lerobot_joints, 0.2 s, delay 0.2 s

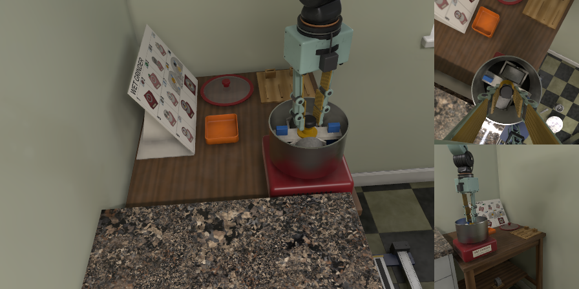R joints -34 39 109 1 31 -165, 634 411 231, 0 1 -100, 32 -95 -1, 38. Torso joints 242. Camera -90 592 850, 72 6 -69, -1 -100 -10
{"j1.pos": -34.0, "j2.pos": 39.1, "j3.pos": 109.4, "j4.pos": 0.9, "j5.pos": 31.2, "j6.pos": -165.3, "grip.pos": 22, "t1.pos": 242.1}

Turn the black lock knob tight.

{"j1.pos": -34.1, "j2.pos": 39.2, "j3.pos": 109.1, "j4.pos": 0.8, "j5.pos": 31.6, "j6.pos": -145.4, "grip.pos": 14, "t1.pos": 242.1}
